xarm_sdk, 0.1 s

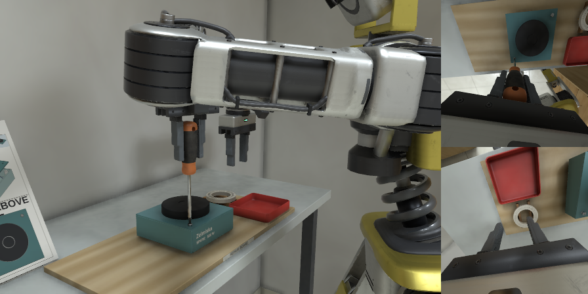R 308 -295 134, 0 0 -100, 45 89 0, 51. L 373 9 214, -1 0 -100, -71 -71 0, 33. Base. Camera 220 721 368, 13 -97 -19, -99 -13 0
right.set_servo_cartesian([308.0, -294.8, 134.2, 179.9, 0.2, 152.9])
right.set_gripper_position(391)
left.set_servo_cartesian([373.3, 8.9, 213.8, 179.7, 0.3, -44.9])
left.set_gripper_position(254)
base.move(0.0, 0.0, 0.0)

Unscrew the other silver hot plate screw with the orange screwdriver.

right.set_servo_cartesian([307.9, -295.0, 134.0, 179.9, 0.1, 152.9])
left.set_servo_cartesian([372.4, 9.4, 208.8, 179.7, 0.3, -21.9])
left.set_gripper_position(178)
